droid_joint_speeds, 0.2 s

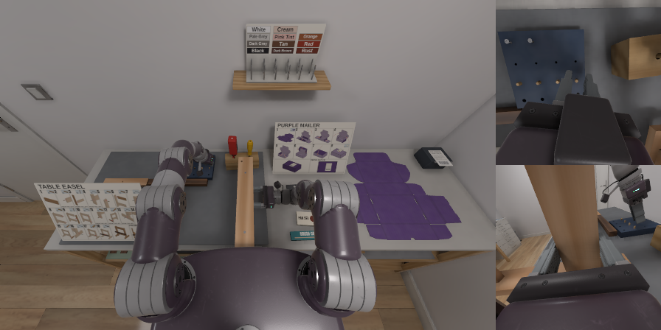R joints 7 77 59 24 -95 -91 -161, 429 -8 127, 3 100 -1, 100 -3 1, 70. L joints 4 81 10 46 17 23 -33, 667 202 80, 36 -9 -93, -24 -97 0, 25. Torso joints 855. Base. Head -1 53. Camera 20 -2 922, 60 -1 -80, -2 -100 0

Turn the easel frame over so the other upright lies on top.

[0.00, 0.08, -0.05, -0.04, 0.00, 0.00, 0.01, 0.36, 0.00, 0.00, 0.00, 0.00, 0.00, 0.00, 0.00, 0.73, 0.000, 0.000, 0.000, 0.00, 0.00, 0.00]
